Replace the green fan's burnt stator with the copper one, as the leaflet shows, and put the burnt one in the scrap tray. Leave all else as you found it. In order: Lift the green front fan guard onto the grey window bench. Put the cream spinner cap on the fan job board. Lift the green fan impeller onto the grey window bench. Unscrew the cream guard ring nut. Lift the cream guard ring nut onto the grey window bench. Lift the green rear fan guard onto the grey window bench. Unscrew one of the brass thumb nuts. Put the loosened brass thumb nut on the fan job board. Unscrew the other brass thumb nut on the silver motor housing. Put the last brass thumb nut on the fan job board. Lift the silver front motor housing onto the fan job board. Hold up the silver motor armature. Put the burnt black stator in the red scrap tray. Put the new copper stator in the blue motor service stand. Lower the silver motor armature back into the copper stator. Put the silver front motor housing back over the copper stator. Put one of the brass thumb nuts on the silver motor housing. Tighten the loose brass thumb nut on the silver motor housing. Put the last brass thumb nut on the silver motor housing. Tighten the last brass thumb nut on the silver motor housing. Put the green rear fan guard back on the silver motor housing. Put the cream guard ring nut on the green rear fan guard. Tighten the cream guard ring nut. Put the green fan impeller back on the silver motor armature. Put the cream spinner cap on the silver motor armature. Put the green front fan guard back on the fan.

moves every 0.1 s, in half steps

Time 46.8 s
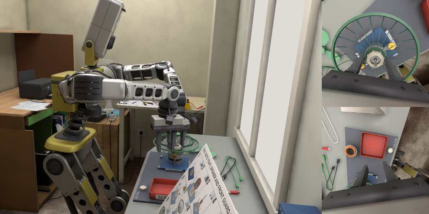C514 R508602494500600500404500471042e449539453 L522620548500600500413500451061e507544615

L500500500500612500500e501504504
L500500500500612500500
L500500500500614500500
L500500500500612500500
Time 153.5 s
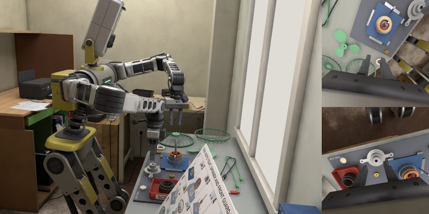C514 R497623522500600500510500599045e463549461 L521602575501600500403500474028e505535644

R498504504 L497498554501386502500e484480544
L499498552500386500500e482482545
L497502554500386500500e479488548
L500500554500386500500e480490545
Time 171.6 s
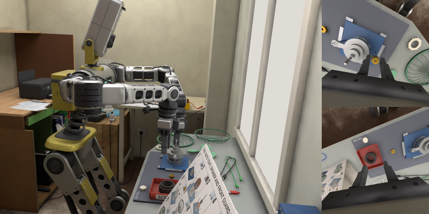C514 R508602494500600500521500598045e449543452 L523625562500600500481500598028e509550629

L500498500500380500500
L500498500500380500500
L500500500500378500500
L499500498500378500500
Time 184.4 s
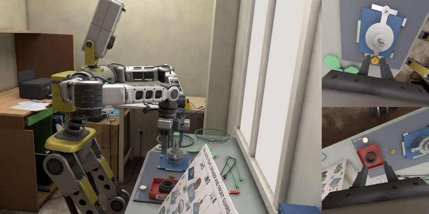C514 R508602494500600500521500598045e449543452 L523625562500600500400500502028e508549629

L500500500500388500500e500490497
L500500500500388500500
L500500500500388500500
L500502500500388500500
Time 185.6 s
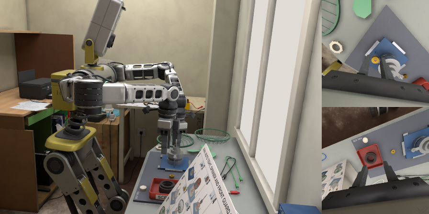C514 R508602494500600500521500598045e449542452 L523625562500600500536500407028e508545628

L500500500
L502500499500504500486
L500500500500516500500
L500500500500534500500
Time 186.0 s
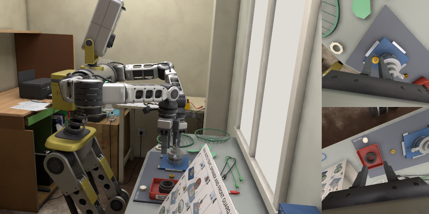C514 R508602494500600500521500598045e449542452 L523625562500600500532500405019e508545628

L500500500500566500500
L500500500500596500500
L502500499500610500500
L502500499500612500500
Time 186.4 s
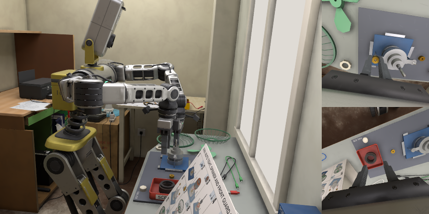C514 R508602494500600500521500598045e449542452 L523625562500600501470501405019e508547628

L500500497500612500500
L500500497500614500500
L500500497498614501500e500500500
L500500497498612501500
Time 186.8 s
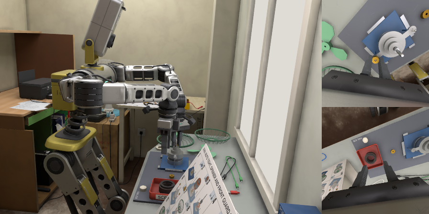C514 R508602494500600500521500598045e449542452 L523625562500600501409500458019e508548629

L500500497500612500500
L500500497500614500500
L499500498498614501500
L497500497498612501500
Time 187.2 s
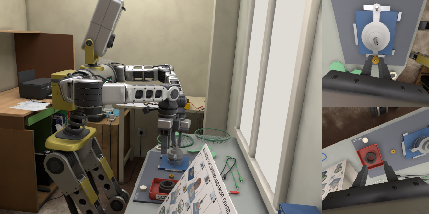C514 R508602494500600500521500598045e449542452 L523625562500600500408500539019e509549629

L497500497500612500500
L497500497500612500500
L497500497501614502500
L497500497501614502500e500502497
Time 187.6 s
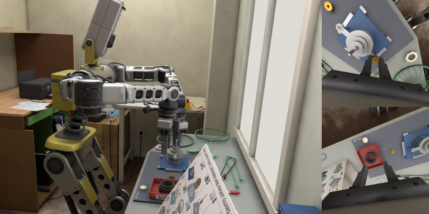C514 R508602494500600500521500598045e449542452 L523625562501600500467500594019e509551630

Re499504498 L497500497501612502500
L497500500500612500500
L497500500501614502500
L497500500501614502500e500500497
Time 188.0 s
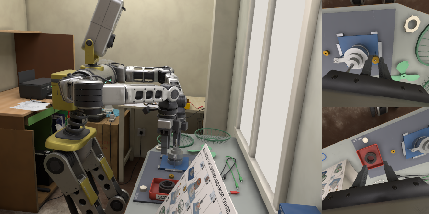C514 R508603494500600500521500598045e449543452 L523625562501600500548500588019e509551630

L497500500501612502500
L497500500500604500500
L497500500500566500500
L497500500501526502500
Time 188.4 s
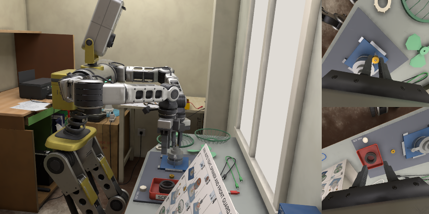C514 R508602494500600500521500598045e449543452 L523625562501600500593500537019e509552630

hold
hold
L498500501500484500510
L498500501500462500500
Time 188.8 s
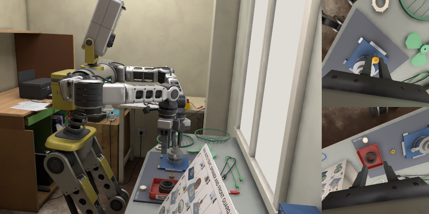C514 R508602494500600500521500598045e449543452 L523625562500600500592500539020e509552630

L498500501500426500500
Re501500502 L500500500500396500500e500492497
L500500500500382500500
L502500499500380500500
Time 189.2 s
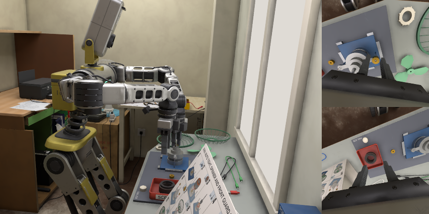C514 R508602494500600500521500598045e449543452 L523626562500600500547499588029e509551630

L500500500500380500500
L500500500500378500500
L500500500500378500500e498490501
L500500500499380498500
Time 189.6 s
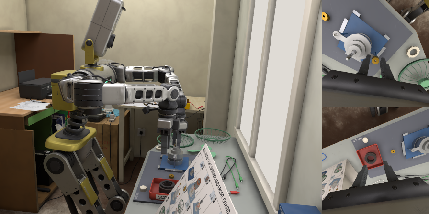C514 R508602494500600500521500598045e449543452 L523626562500600501461499592029e509550629

L500500500499380498500
L500498500500378500500
L500500500500378500500
L500500500500380500500
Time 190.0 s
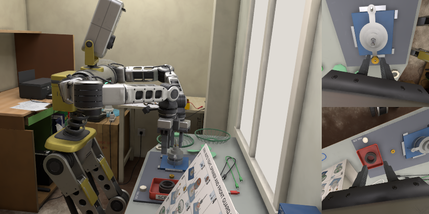C514 R508602494500600500521500598045e449544452 L523625562500600501404500527029e508549629

L500500500499380498500
L500500500499380498500
L500500500500380500500
L500500500500380500500e499486496
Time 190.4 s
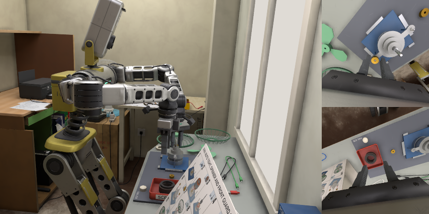C514 R508602494500600500521500598045e449544452 L523625562500600500418500443029e508548629

L500500500500378500500
L500500500500378500500
L500502500500380500500
L500500500500380500500
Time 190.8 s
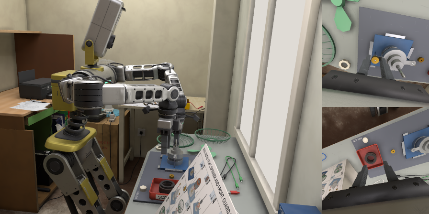C514 R508602494500600500521500598045e449543452 L523626562500600500494500400029e508546628

L500500500500378500500
L500500500500378500500
L500500500500380500500
L500500500500388500500
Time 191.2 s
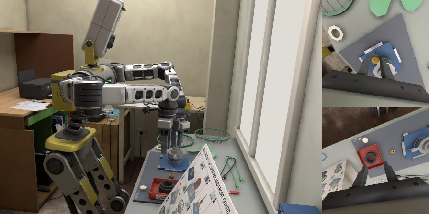C514 R508602494500600500521500598045e449543452 L523626562500600500574500433029e508545627

L500500500500428500500
hold
hold
hold
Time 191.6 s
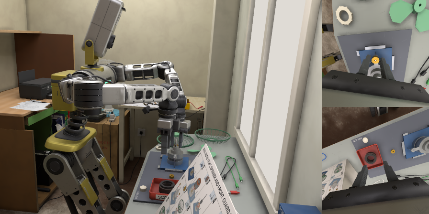C514 R508602494500600500521500598045e449543452 L523626562500600500591500459029e508544627

L500498500500516500485
L500498500500536500500
L500498500500568500500e500496500
L500500500500596500500
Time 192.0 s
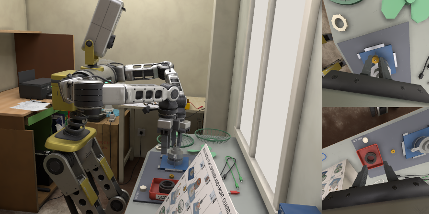C514 R508602494500600500521500598045e449543452 L523625562500600500577500436019e508544627

L500500500500610500500
L500500500500612500500
L500500500500612500500
L500500500500614500500
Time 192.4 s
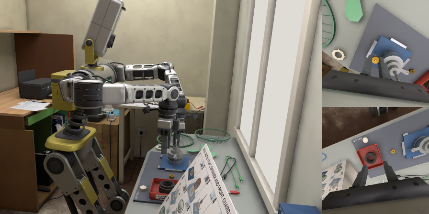C514 R508602494500600500521500598045e449543452 L523626562500600500506500400019e508546628

L502500499500614500500
L502500499500612500500
L500500497500612500500
L500500497500614500500
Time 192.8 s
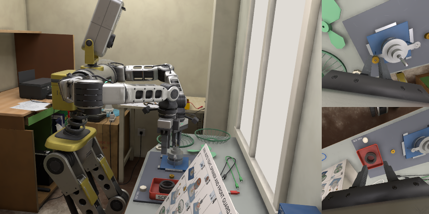C514 R508602494500600500521500598045e449543452 L523626562500600501430500429019e508548629

L500500497500614500500e500502500
L500500497498612501500
L500500497498612501500
L500500497498614501500
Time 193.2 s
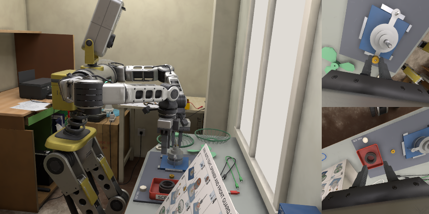C514 R508602494500600500521500598045e449543452 L523626562500600501400500504019e509549629

L497500497500614500500
L497500497500612500500
L497500497498612501500e500498500
L497500497500614503500
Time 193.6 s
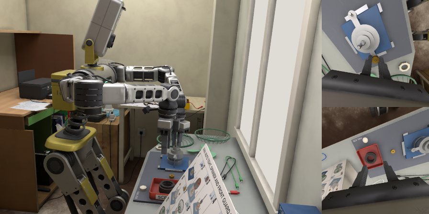C514 R508602494500600500521500598045e449543452 L523626562501600500436500577019e509550630

L497500497501614502500
L497500497500614500500
L496500498500614500500
L497500500500606500500
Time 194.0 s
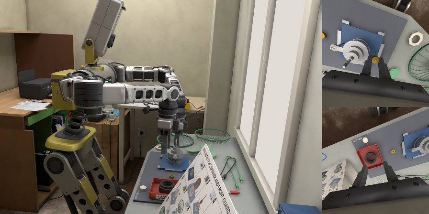C514 R508602494500600500521500598045e449543452 L523626562501600500514500599019e509551630

L497500500501566502500
L497500500501524502500
hold
hold
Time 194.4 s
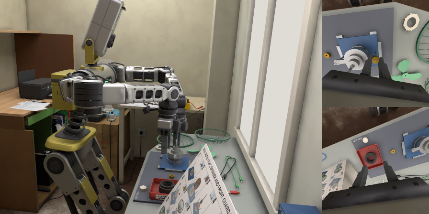C514 R508602494500600500521500598045e449543452 L523626562500600500542500591019e509551630

R507518518500502500483 L497500500500500500510
R515540537 L497500500500500500509
R523566556
R527580568 L501498502
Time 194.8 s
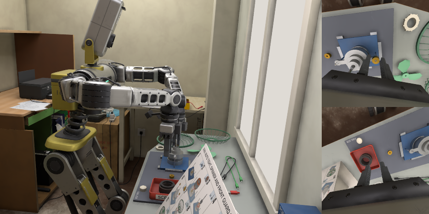C514 R511610501500600500522500598028e456545456 L523626562501600500543500590028e509551630

R527588571 L503484503
R524586565 L503470507500496500500
R518572547 L511470527500488500500
R510554528 L520480550500480500500
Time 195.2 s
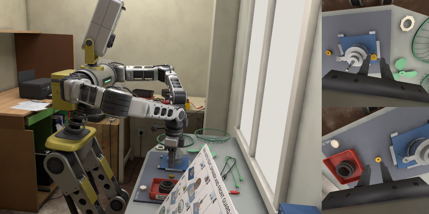C514 R516628514500600500522500598028e468552465 L524621564501600500539499592028e508549633

R504530512 L532490577498470501500
L540496597498464501500e486490578
L546498607500460500500
L547500612501458502500
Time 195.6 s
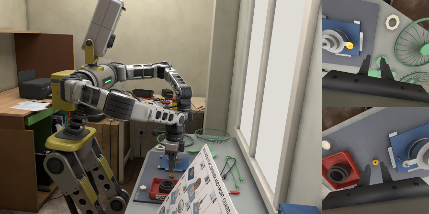C514 R517632516500600500522500598028e469555466 L532619584500600500515500599028e506547649

L547502612501456502500
L547506612502456499500
L547508612502458499500
L547508612500458500500
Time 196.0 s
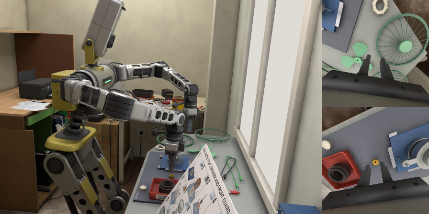C514 R517632516500600500522500598028e469555466 L542620607500600500482500598028e500548663

L547508612500458500500e474502544
L547510612500458500500e479504535
L547512609500458500500e482506525
Re501500502 L545516610502458499500
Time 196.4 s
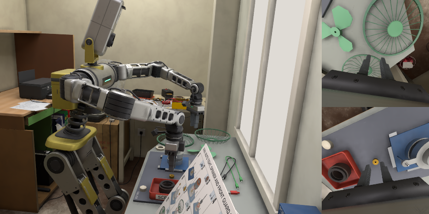C514 R517632516500600500522500598028e469554466 L552623631500600499453500588028e495549671

R500500500 L546514604502460499500e492514512
L540514597500464500500
L529524574501472502500
L522520546502480499500
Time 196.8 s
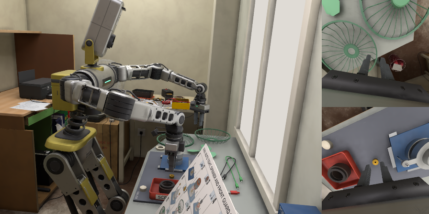C514 R517632516500600500522500598028e469554466 L561626652499600500431500572028e494553672

L510514522
hold
hold
hold
hold
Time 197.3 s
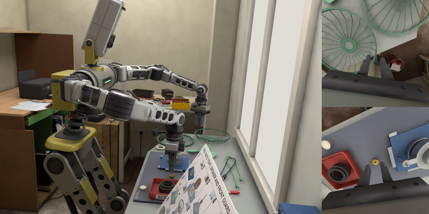C514 R517632516500600500522500598028e469554466 L562628654500600500428500570028e495554672

R500520500500500500508
R502540499
R502544499
R501532502
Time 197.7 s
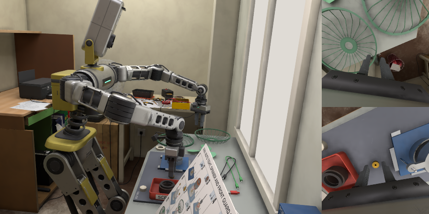C514 R517638515500600500522500598036e470558467 L562628654500600500428500570028e495554672

R501518502
R500506500
hold
hold
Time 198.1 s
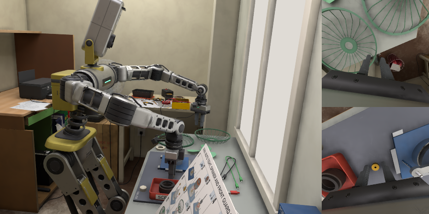C514 R517641516500600500522500598036e470559467 L562628654500600500428500570028e495554672

R500500500500500500478
hold
hold
R500500500
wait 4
R500494500500498500500
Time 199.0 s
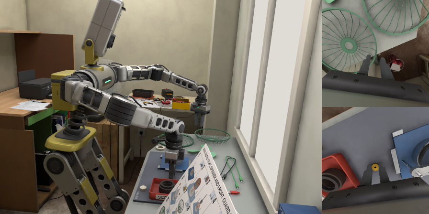C514 R517641516500600500522500598019e470559467 L562628654500600500428500570028e495554672

R500470503500494500500
R503442510500486500500e503464500
R507414531500460500500e512456508
R509402552498432501500e520456522
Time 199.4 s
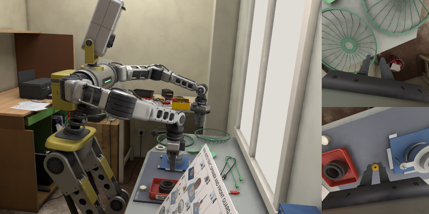C514 R518629519501600500507500600019e471553468 L562628654500600500428500570028e495553672

R510414564498414501500e528462534 Le500502500
R512436565500410500500e531470542
R509470552501428502500
R508494535501452502500
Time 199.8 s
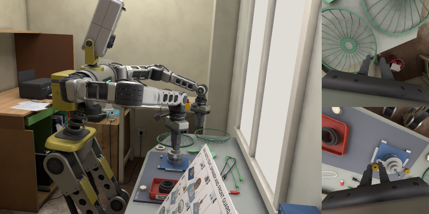C514 R520615531500600500450500586019e477547475 L562628655500600500428500570028e495554672

R503506516500476500500
R502502506
hold
R500502500500500500500
